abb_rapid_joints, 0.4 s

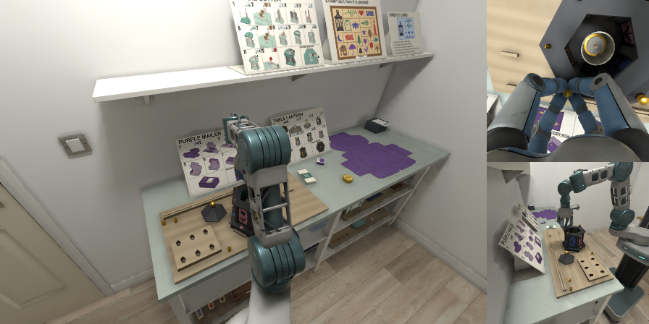R joints 49 -29 16 97 26 64 -83, 492 -337 184, -7 -18 -98, 77 61 -17, 10, tips 0 -14 157, 14 0 157, 0 15 157, -15 0 157. Torso joints 585. Base. Camera 7 107 753, 63 -52 -58, -64 -77 0
MoveAbsJ [49.3,-28.7,16.2,97.2,26.2,64.4,-83.5], vmax, fine, tool0;
g_MoveTo 9.9;
Set_thumb [0.0,-13.9,157.4];
Set_index [14.2,0.0,157.4];
Set_middle [0.0,15.0,157.2];
Set_ring [-14.8,0.0,157.3];
Set_torso [584.7];
Set_base [0.0,0.0,0.0];

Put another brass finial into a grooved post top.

MoveAbsJ [48.8,-28.6,15.6,96.3,27.9,65.9,-84.8], vmax, fine, tool0;
g_MoveTo 23.6;
Set_thumb [0.0,-22.2,157.0];
Set_index [22.9,0.0,156.9];
Set_middle [0.0,23.8,157.1];
Set_ring [-22.5,0.0,156.7];
